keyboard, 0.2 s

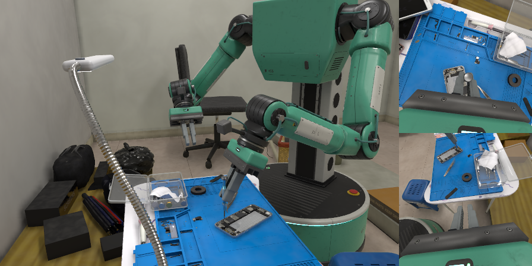R -39 309 962, 16 72 -67, -97 0 -23, 11. L 51 336 637, -45 88 -15, -31 0 95, 9. Camera 410, -1 28 96, 100 3 0

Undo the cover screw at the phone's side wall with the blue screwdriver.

L> a1 w2 q18 x8
